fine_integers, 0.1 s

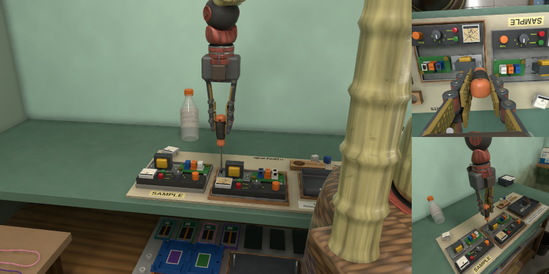R 585 170 1055, 0 0 -100, 38 92 0, 26. Base. Camera -277 392 1375, 91 -19 -37, -21 -98 -1
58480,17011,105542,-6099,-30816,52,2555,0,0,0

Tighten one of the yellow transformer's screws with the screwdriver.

58461,16992,105096,-6127,-30821,31,1642,9,5,0
